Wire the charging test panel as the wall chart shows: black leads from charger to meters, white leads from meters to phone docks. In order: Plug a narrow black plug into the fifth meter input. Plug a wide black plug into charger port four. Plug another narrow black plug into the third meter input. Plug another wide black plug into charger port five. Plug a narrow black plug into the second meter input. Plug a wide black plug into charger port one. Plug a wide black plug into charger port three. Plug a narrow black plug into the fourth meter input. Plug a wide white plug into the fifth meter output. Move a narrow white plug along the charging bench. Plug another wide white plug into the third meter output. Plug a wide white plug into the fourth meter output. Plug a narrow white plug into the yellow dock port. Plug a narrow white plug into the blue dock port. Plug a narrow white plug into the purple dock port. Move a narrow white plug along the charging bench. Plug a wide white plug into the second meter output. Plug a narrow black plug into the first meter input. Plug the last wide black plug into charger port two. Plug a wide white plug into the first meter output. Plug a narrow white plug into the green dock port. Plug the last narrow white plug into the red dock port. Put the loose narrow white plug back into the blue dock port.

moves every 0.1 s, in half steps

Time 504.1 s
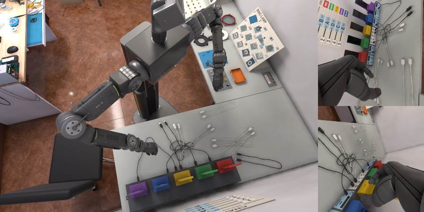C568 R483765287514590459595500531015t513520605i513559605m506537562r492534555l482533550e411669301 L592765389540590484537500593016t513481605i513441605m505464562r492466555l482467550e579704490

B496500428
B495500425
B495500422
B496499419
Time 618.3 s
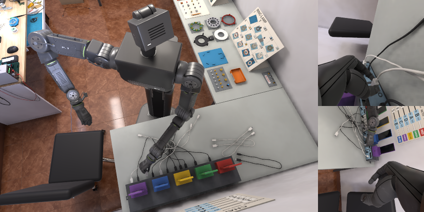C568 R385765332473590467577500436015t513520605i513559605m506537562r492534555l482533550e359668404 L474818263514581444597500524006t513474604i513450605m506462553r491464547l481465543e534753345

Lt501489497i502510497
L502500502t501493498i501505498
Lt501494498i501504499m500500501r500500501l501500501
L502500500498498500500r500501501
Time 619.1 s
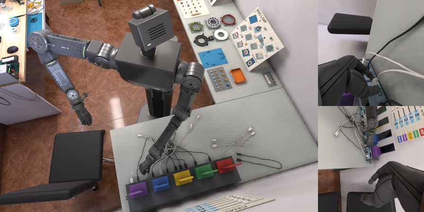C568 R385765332473590467577500436015t513520605i513559605m506537562r492534555l482533550e359669404 L474819262517580442596500528007t512475604i513449605m506462555r491465548l482466544e531753346

L500502488
L500504490
L502502491
L505500493
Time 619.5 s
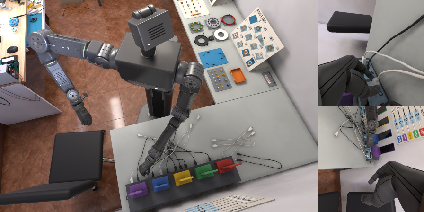C568 R385765332473590467577500436015t513520605i513559605m506537562r492534555l482533550e359669404 L473820260517580442596500528007t512475604i513449605m506462555r491465549l482466544e529753344

L505498493
Lt501492498i501506499
Lt500490497i501507498m500500499r500499499
Lt500489497i501509498l500499499
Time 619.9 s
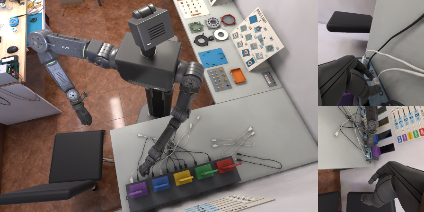C568 R385765332473590467577500436015t513520605i513559605m506537562r492534555l482533550e359669404 L473820259517580442596500528007t514475604i513449605m506462555r491465549l482466544e530753343

Lt500488496i502511496
Lt500488496i502512496m500500499
Lt500486495i503514495r500500499
L504498499t501476490i504523489r501500500
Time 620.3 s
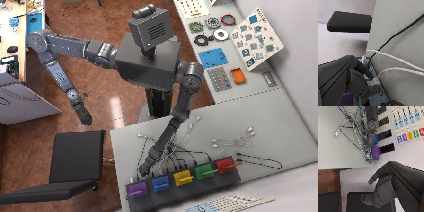C568 R385765332473590467577500436015t513520605i513559605m506537562r492534555l482533550e359669404 L473820259517580442596500528006t514474604i514450605m506462553r491464548l482465543e530753343

L504496499t503466482i506533480r501500500
L504496499i506533479r500499500
Lt504465481i507534479r499500500
L506498497
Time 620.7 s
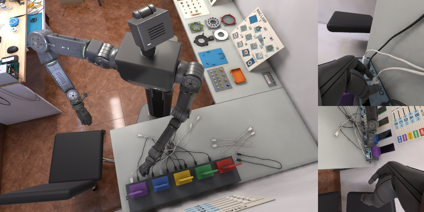C568 R385765332473590467577500436015t513520605i513559605m506537562r492534555l482533550e359669404 L474820259517580442596500528004t513473604i514450605m506462553r492464547l482465543e530753343

L505498495500502500500r500500499
L507498493500502498500
L507498493500504498500
L506498491500504498500
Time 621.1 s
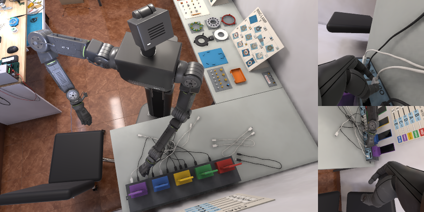C568 R385765332473590467577499436015t513520605i513559605m506537562r492534555l482533550e359668404 L474819259517579442596500527004t514472604i513450605m506462553r492464547l482465543e530753342

L508500488500504498500
L509500486501504496500
L509500484501504496500
L509498484501504496500
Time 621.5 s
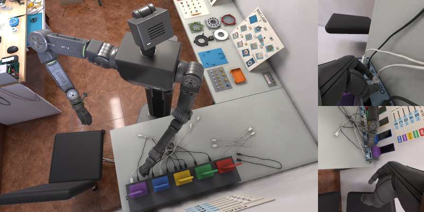C568 R385765333473590467577499436015t513520605i513559605m506537562r492534555l482533550e359668404 L474819258517580442597498524004t515472604i513450605m506462553r492464547l482465543e532752340

L509500484499504496500t501467482
L511500484
L511502486500502498500
hold
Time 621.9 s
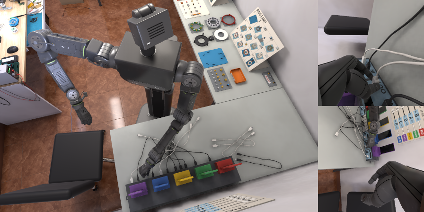C568 R385765333473590467577499436015t513520605i513559605m506537562r492534555l482533550e359668404 L474819258517580442597496522004t516472603i513449605m506462553r492464547l482465543e532752338

Lt501467482i507535478
hold
hold
L511502486
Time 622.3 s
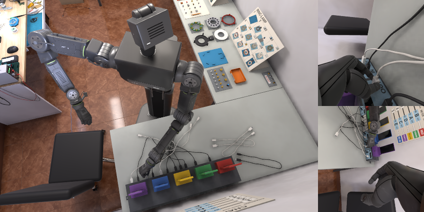C568 R385765333473590467577499436015t513520605i513559605m506537562r492534555l482533550e359668404 L474819257517580442597496522004t517472603i514449605m506462553r492464547l482465543e533751338

L513504485
L515504483
L515504481
hold
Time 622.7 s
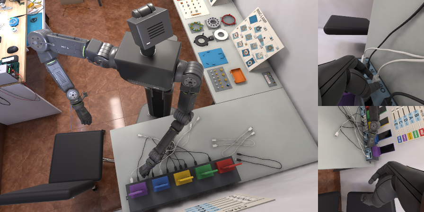C568 R385765333473590467577499436015t513520605i513559605m506537562r492534555l482533550e359668404 L474819257516580442597496522003t519470603i514448605m506462553r492464547l482465543e533751337

hold
hold
hold
L507502493
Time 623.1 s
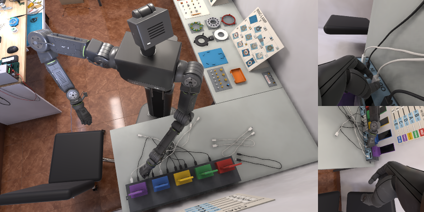C568 R385765333473590467577499436015t513520605i513559605m506537562r492534555l482533550e359668404 L475819256516580442598496522003t518470603i514448605m506462553r492464547l482465543e533751337

L504500497
L503500504
L501500506
L501500506
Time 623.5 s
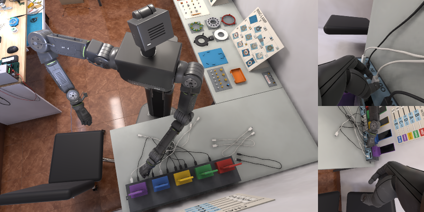C568 R385765332473590467577500436015t513520605i513559605m506537562r492534555l482533550e359668404 L475819257517580442597496522003t517471603i513448605m506462553r492464547l482465543e533752338

hold
hold
Lt501474488i506531484m500500499
Lt501482493i504523490l500500499
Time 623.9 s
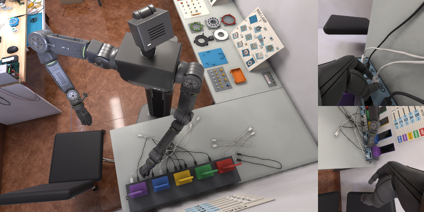C568 R385765332473590467577500436015t513520605i513559605m506537562r492534555l482533550e359669404 L474819257517579442597496522004t516471603i513448605m506462553r492464547l482465543e533752339

Lt500489496i502515495
Lt500496499i501505499l500499500
L502498502t500499500i500499500m500500501l500500501
Lt500500499i500499500
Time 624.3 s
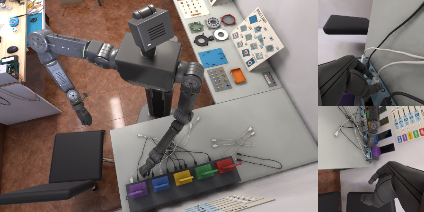C568 R385765332473590467577500436015t513520605i513559605m506537562r492534555l482533550e359669404 L474819257517579442597496522006t516473604i513447606m506462552r492464547l481464542e533752339

Lt500500499i500498499
Lt500501499
Lt500505500i500495500m500500501r500501501l500500501
Lt498507501i500495500m500501505r500501503l501502502
